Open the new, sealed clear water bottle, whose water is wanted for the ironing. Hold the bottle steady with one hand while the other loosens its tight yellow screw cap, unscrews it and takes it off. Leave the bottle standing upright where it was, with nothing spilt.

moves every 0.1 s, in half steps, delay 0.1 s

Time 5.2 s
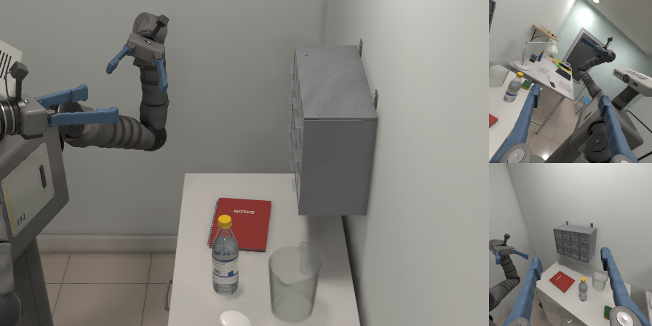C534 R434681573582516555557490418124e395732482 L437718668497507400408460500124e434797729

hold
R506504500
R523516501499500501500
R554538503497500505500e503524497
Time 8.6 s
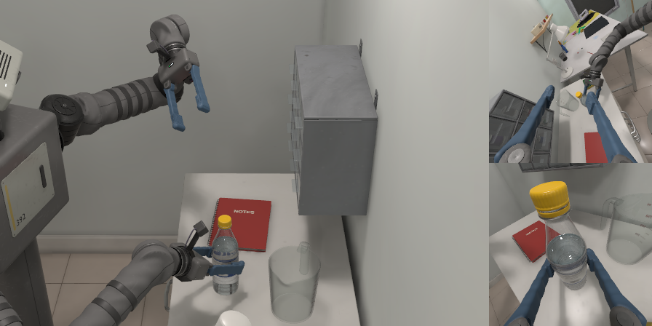C534 R495802594562551560570500428063e401784494 L476723622527546416437575521068e452757730

R499500499500500500460 L549552411561520445500
R499500499500500500490 L546556416566524454492
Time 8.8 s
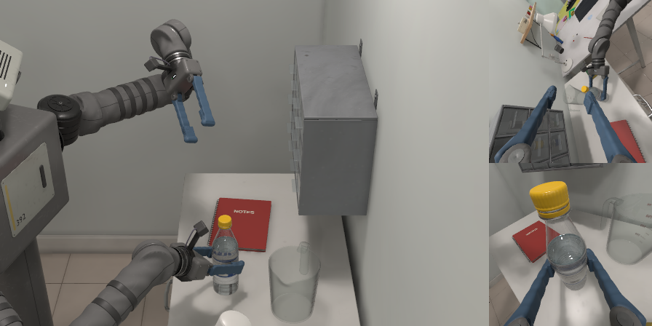C534 R495802594562551560570500428058e401784494 L481728614531556423452579539060e459751722

R499500499500500500490 L540562421571530463500
R500500500500500500490 L535566431572534473500
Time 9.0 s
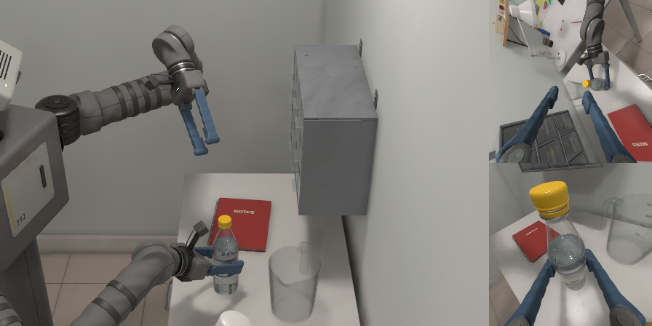C534 R495802594562551560570500428056e401784494 L485733606532568434466573559052e465743713

R500500500500500500490 L529570439573540483500
R500500500500500500490 L526570448574542493500
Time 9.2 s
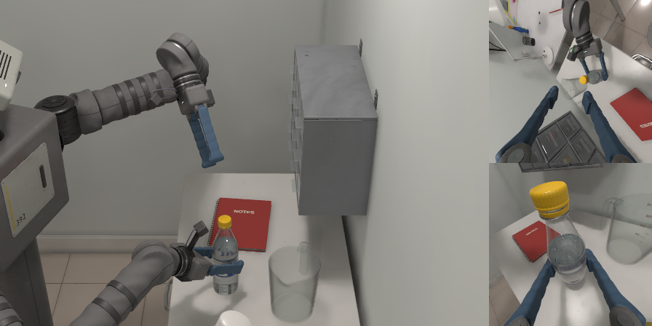C534 R495802594562551560570500428056e401784494 L488740601530580448478559578052e468735704

L522572456572546503500
L519574464569546511500
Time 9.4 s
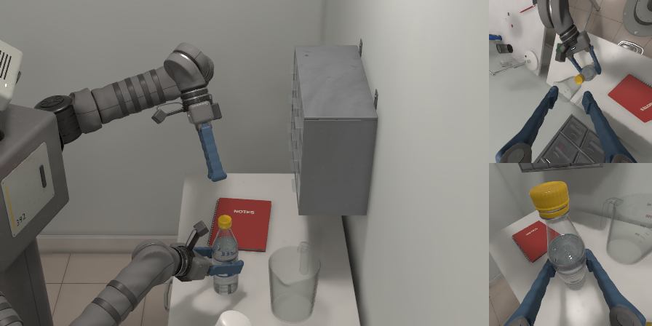C534 R495802594562551560570500428056e401784494 L490746596523590464490539591052e470727693

L516572473559546517500
L512566481551542521500
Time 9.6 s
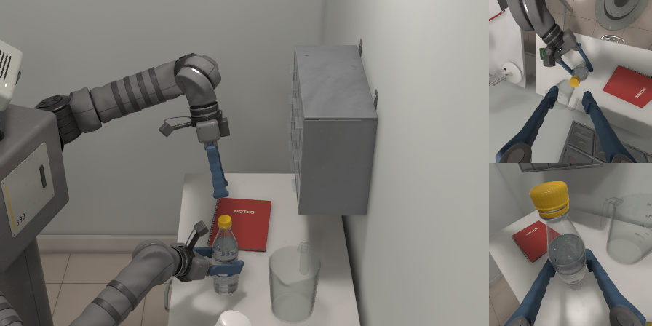C534 R495802594562551560570500428056e401784494 L492753594514597480503520598052e471722683

L511554488539536519500
L506542492529530517500
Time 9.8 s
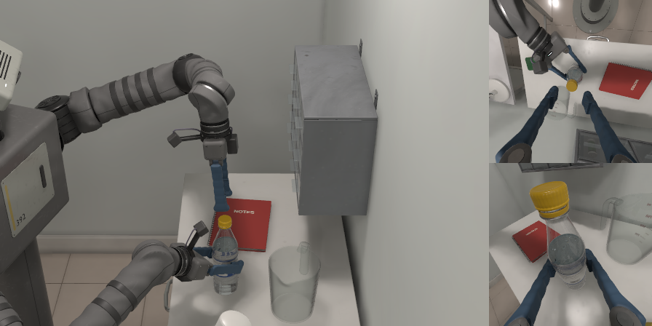C534 R495802594562551560570500428056e401784494 L493759592505600492514507599052e471718675

L503526497516518509500
hold
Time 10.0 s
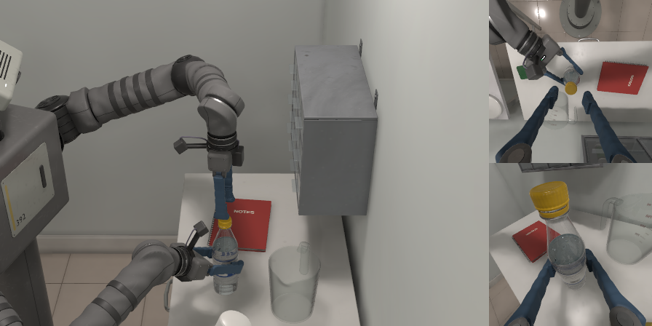C534 R495802594562551560570500428056e401784494 L493762592500600499521501598052e471717670

L500502500503502500500
L500500500500500500500
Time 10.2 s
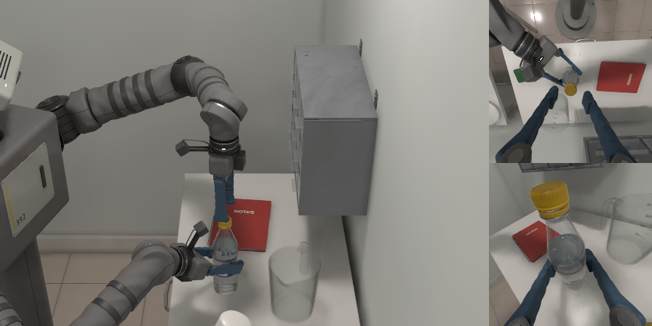C534 R495802594562551560570500428056e401784494 L493762592500600500522500598052e471717670

hold
L500502500500500500494
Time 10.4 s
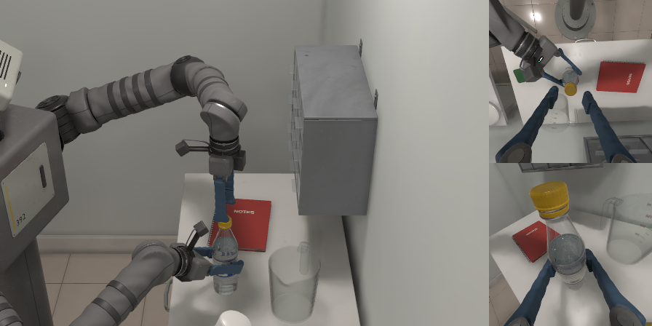C534 R495802594562551560570500428056e401784494 L493762592500600500522500598052e471717670

L500510500
L500522500
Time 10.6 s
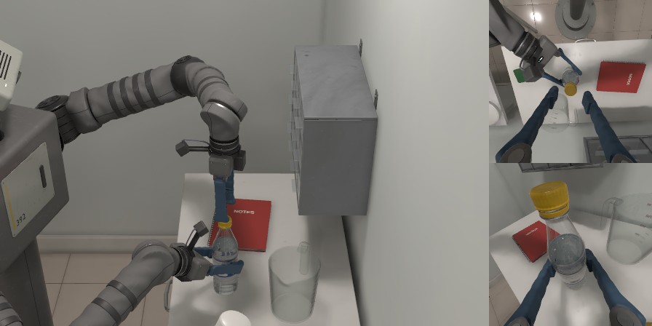C534 R495802594562551560570500428056e401784494 L493763592500600500522500598052e471717670

L501534501e510528505
L501538501
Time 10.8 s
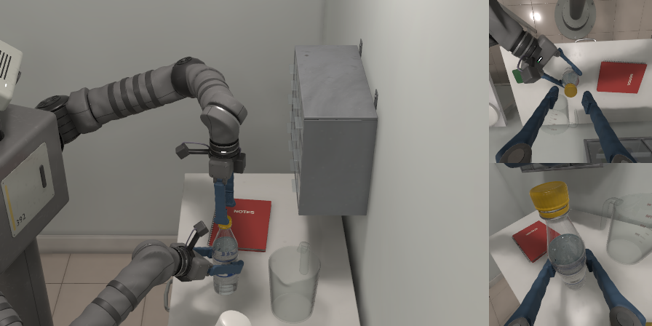C534 R495802594562551560570500428056e401784494 L493765592500600500522500598046e471719670

L500536500
L499530499
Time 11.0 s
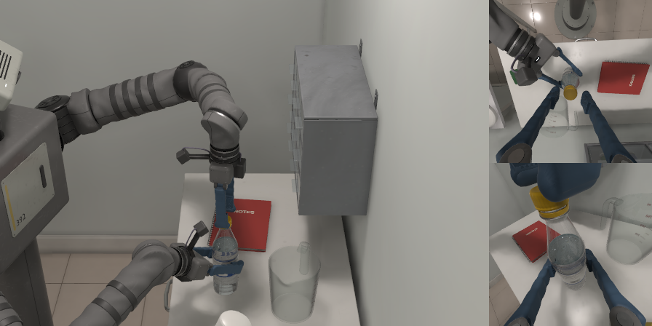C534 R495802594562551560570500428056e401784494 L493769592500600500522500598046e472722671

L499520499
L500508500
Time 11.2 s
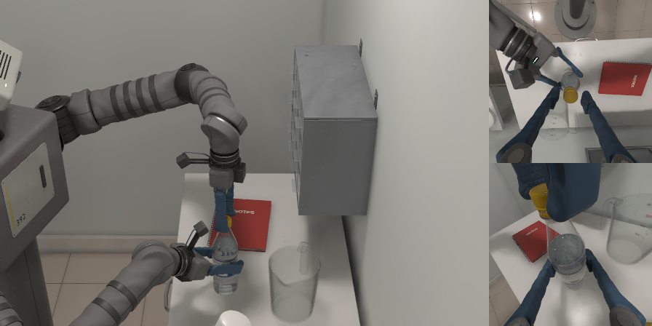C534 R495802594562551560570500428056e401784494 L493771592500600500522500598046e473723671

hold
hold
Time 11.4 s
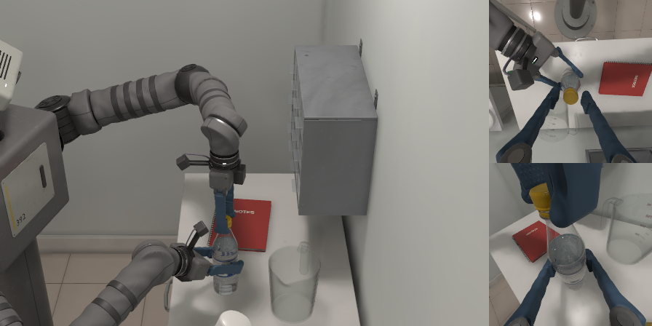C534 R495802594562551560570500428056e401784494 L493771592500600500522500598046e473723671

L500500500500500500460
L500500500500500500460
L500500500500500500460
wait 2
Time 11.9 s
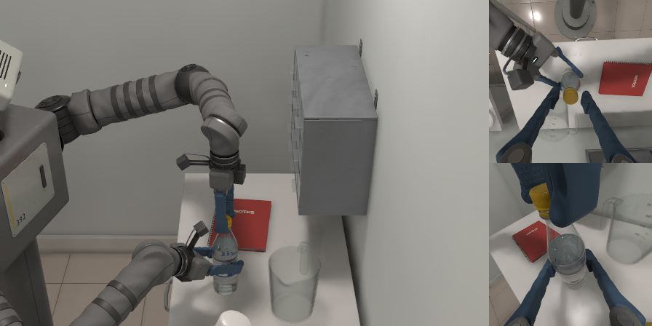C534 R495802594562551560570500428056e401784494 L493771592500600500522500598039e473723671

L500500500500500500469
hold
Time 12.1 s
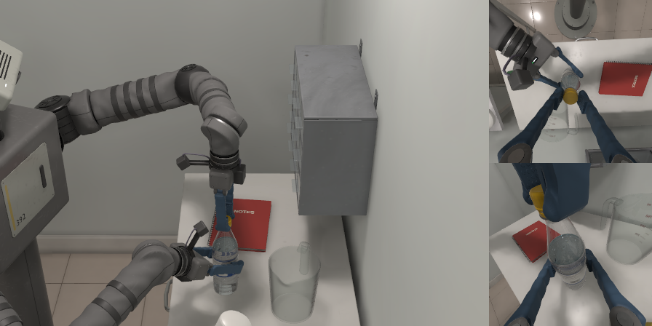C534 R495802594562551560570500428056e401784494 L493771592500600500522500598030e473723671

hold
L500500500500492500500
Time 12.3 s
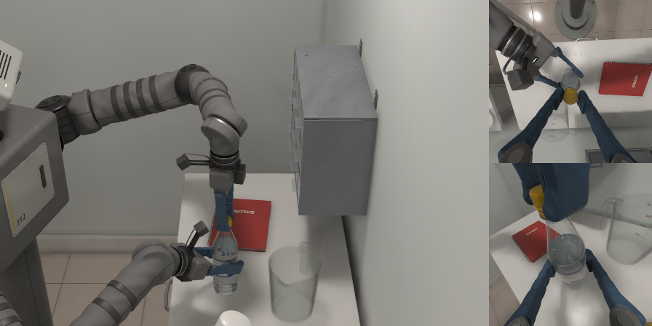C534 R495802594562551560570500428056e401784494 L493771592500600500522500598029e473723671

L500500500500476500500
L500500500500458500500
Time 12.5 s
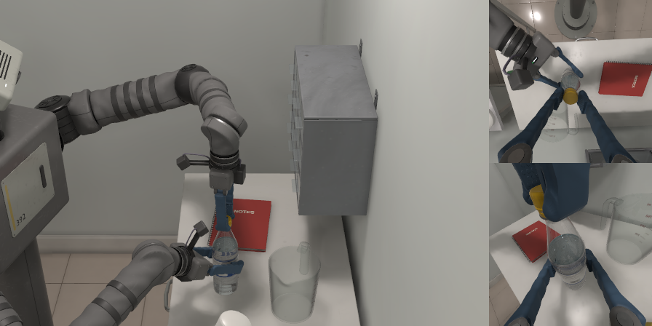C534 R495802594561551561570500429056e401784493 L493771592500600500520500598029e473723671

L501500499500440500500
L501500499500422500500
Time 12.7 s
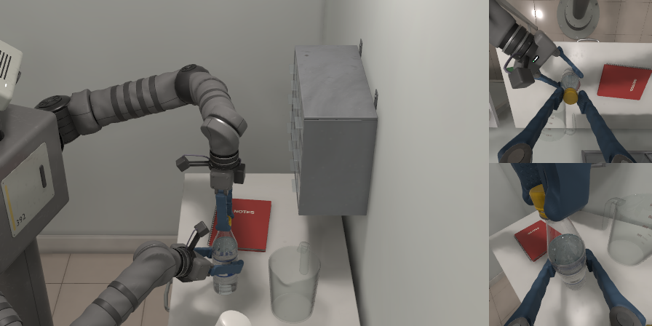C534 R495802594560551562572500430056e401783493 L493771592500600500508500600029e473724671

L501500499500404500500e506522497
L500498500500388500500e507528496
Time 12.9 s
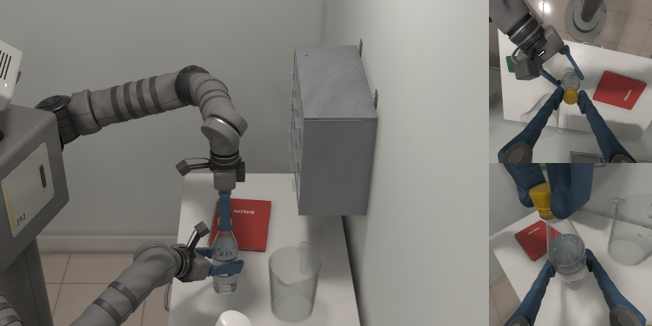C534 R495802594560551562571500430056e401784493 L493771592500600500484500599029e473725670

L500498500500378500500e507530496
L500498500500372500500e506526495
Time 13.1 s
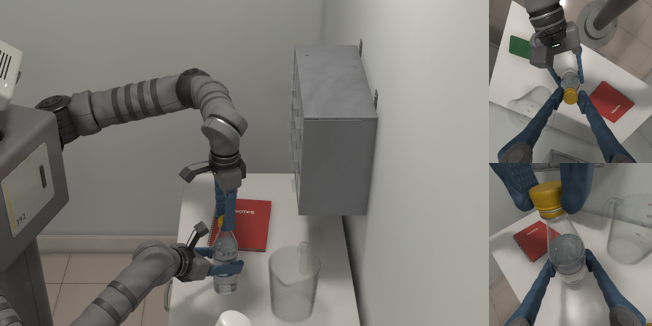C534 R495802594562551560570500428055e401784494 L493771592500600500450500587029e474728670

L500498500501370499500e506526492
L500498500501368499500e503516495
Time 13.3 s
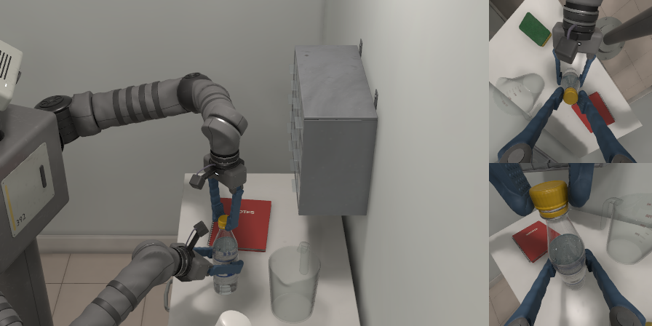C534 R495802594562551560570500428054e401784494 L493771592500600500420500560029e475731669

L500498500500368500500e502510496
L500498500500368500500e499500499
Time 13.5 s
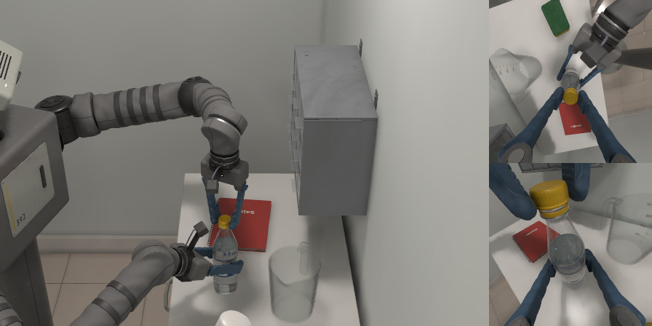C534 R495802594562550560570501428054e401784494 L493771592500600500403500523029e475732669

L500498500500368500500e500500497
L500496500501368499500e500498497
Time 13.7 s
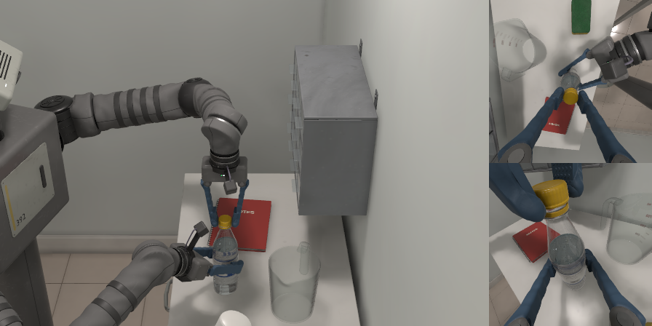C534 R496802594562551560570501428054e401784494 L493771592500600500402500481029e475732669

L501496499501368499500e499496499
L501496499500368500500e499496499
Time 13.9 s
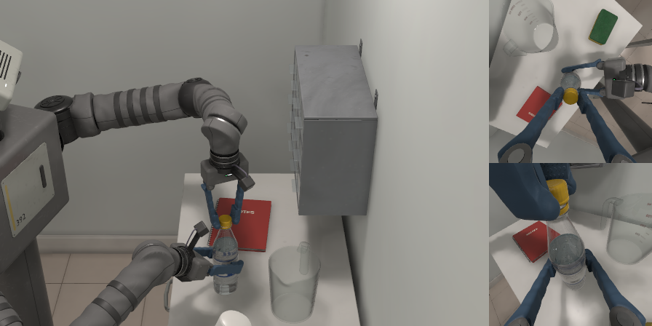C534 R496802594562551560570501428054e401784494 L493771592500600500418500443029e475732669

L500496500500368500500e499496499
R499500501499500499505 L500496500500368500500e499500499
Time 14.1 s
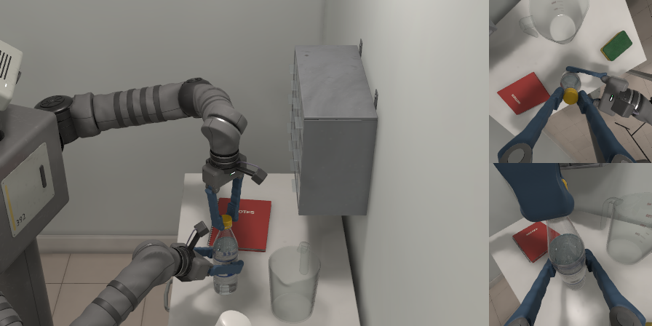C534 R496802594562551560570501428054e401784494 L493771592500600500447500415029e475732669

L500496500500368500500e499498499
L500496500500368500500e499494499
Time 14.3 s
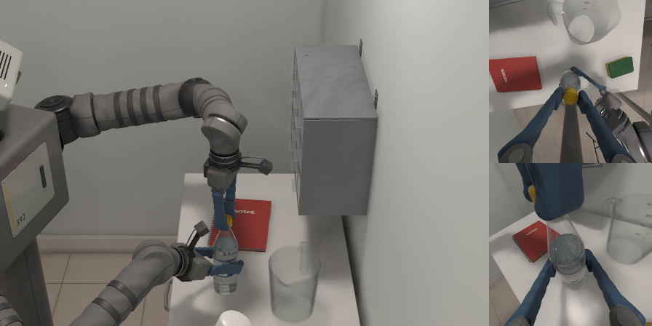C534 R496802594562551560570501428054e401784494 L493771592500600500486500401029e475732669

L500496500501370499500e499496499
L500494500501370499500e499496499
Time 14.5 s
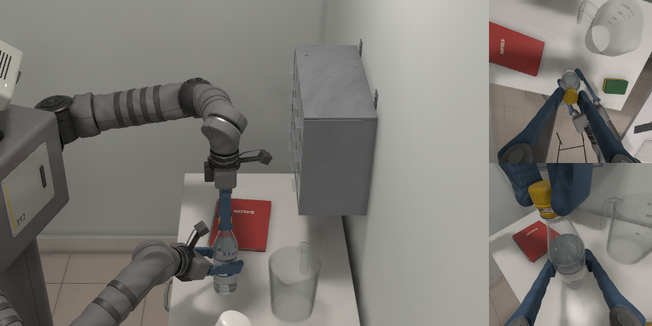C534 R495802594562551560570501428055e401784494 L493771592500600500527500404029e475732669

R499500499 L501494499500368500500e499492499
L501494499500368500500e499494499
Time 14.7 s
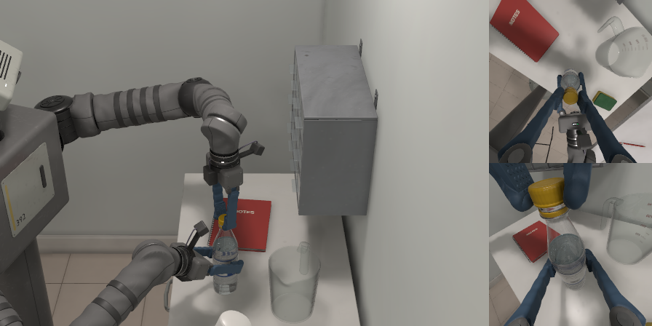C534 R495802594562551560570501428055e401784494 L493770592500600500563500422029e475732669

L501492499500368500500e499494499
L500492500500374500500e500498497
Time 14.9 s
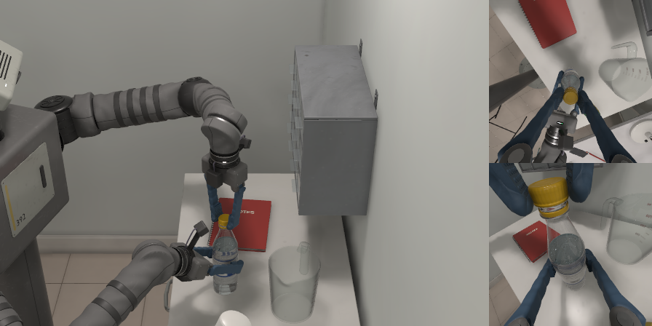C534 R495802594562551560570500428055e401784493 L493770592500600500589500454029e475731669

L500490500501386499500e499494499
L500492500500416500500e499496499
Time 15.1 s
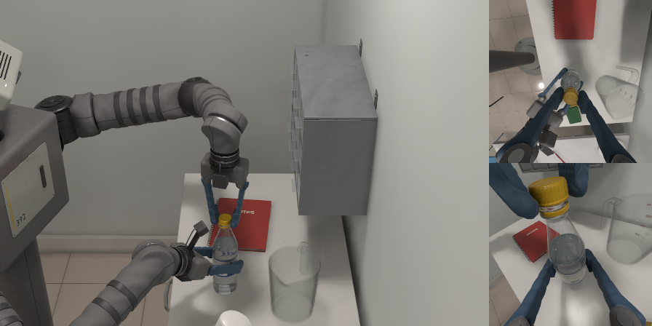C534 R495802594562551560570500428055e401784493 L493770592500600500600500492029e475731669

L500500500500454500500
hold
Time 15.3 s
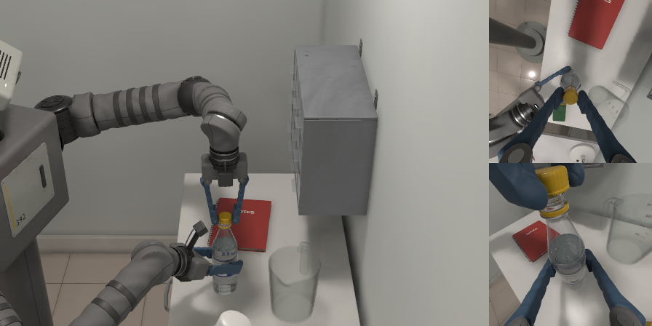C534 R495802594562551560570500428055e400784493 L493769592500600500599500517029e475731669

L499502501500496500500
hold
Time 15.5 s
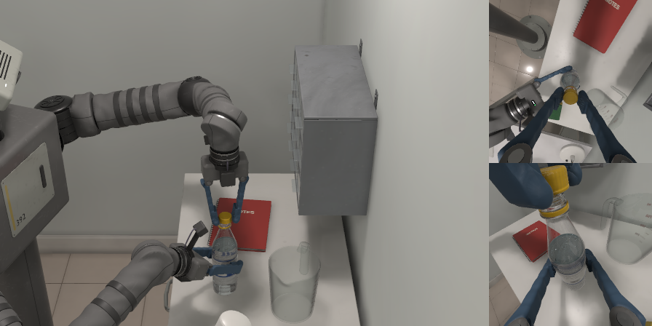C534 R495802594562551560570500428055e400784493 L493769592500600499598500521029e475731669

hold
L494478508
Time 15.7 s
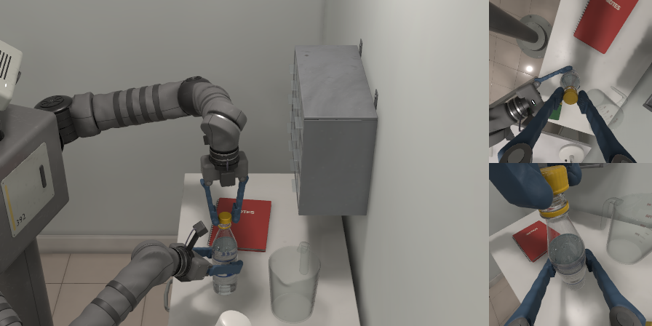C534 R495802594562550560570500428055e400784493 L493769592500600499598500521029e475731669

L485458519
L465456545500506500500
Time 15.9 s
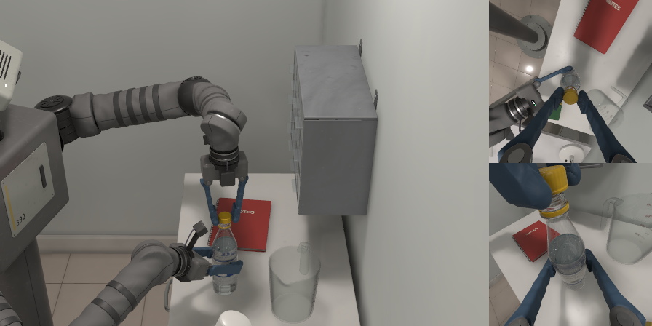C534 R495802594562551560570500428055e400784493 L493767593500600500598500521029e474729670

L448478568501510501500
L439516582501516501500
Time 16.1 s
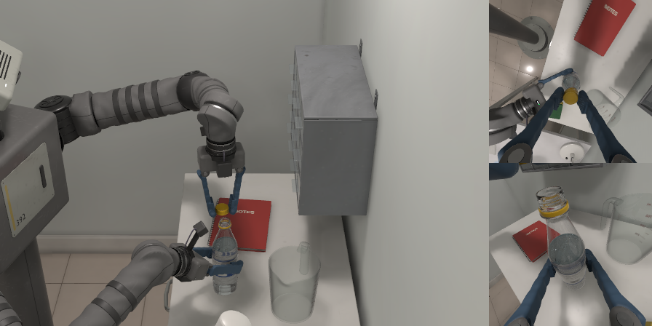C534 R495802594562551560570500428055e400784493 L489763597501600499598499519029e474727676

L439548579501518501500
L447580569503518503500
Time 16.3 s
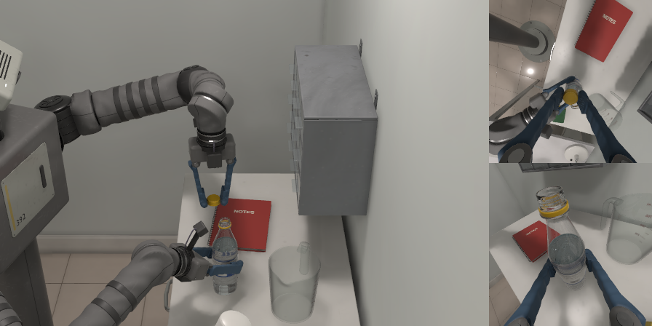C534 R495802594562551560570500428055e400784493 L484765604501600499599499514029e473731684

L454598557503518503500
L465610545503518503500
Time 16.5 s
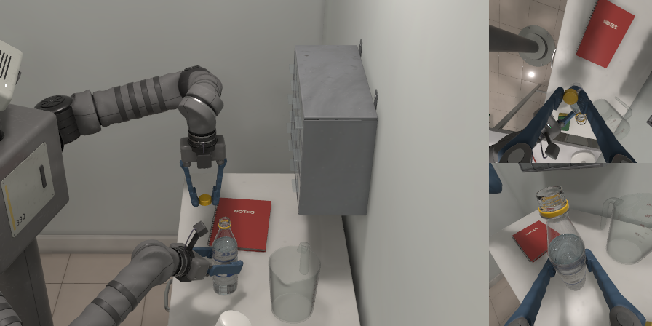C534 R495802594562551560570500428055e400784493 L479772610501600500600499509029e473737690

L471616534500518503500
L480618526500518503500
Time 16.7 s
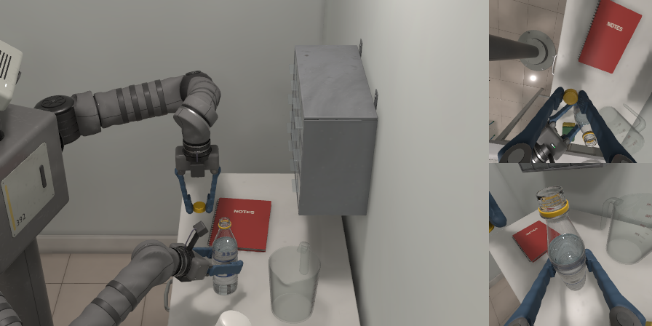C534 R495802594562551560570500428055e400784493 L476782614500600501600500503029e473744694

L485620519500518500500
L489620512500518500500
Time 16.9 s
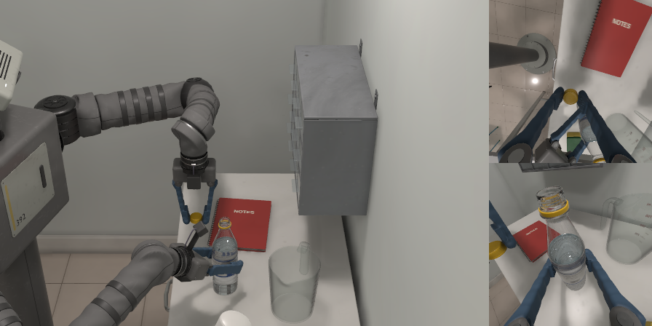C534 R495802594562551560570500428055e400784493 L474793616499600500600501497029e472751697

L491616508500516500500
L494604505500514500500
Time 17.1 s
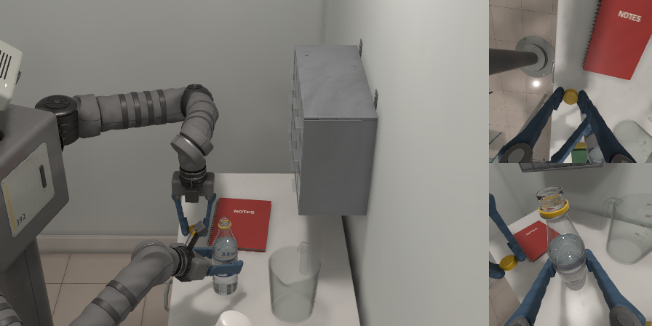C534 R495802594562551560570500428055e400784493 L473804617500600501600501492029e471757699

L498588504500510500500
L500568503
